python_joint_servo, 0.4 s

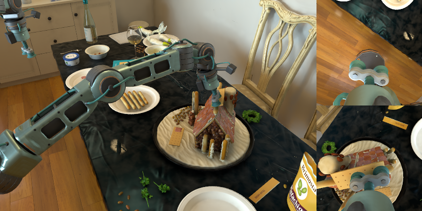R joints 121 28 -34 32 -2 -71 48, 611 -710 221, 3 -36 -93, -99 -10 1, 0. L joints 152 -6 55 71 66 -70 141, 490 -22 357, 3 -8 -100, -43 -90 6, 40. Torso joints 515. Camera -232 -819 802, 75 30 -58, 35 -94 -2
right.servo_j([2.114, 0.489, -0.591, 0.561, -0.041, -1.246, 0.840])
right.gripper.move(0.000)
left.servo_j([2.647, -0.112, 0.961, 1.246, 1.145, -1.227, 2.468])
left.gripper.move(0.040)
torso.move(0.515)

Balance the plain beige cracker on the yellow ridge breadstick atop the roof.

right.servo_j([2.107, 0.492, -0.588, 0.553, -0.040, -1.249, 0.841])
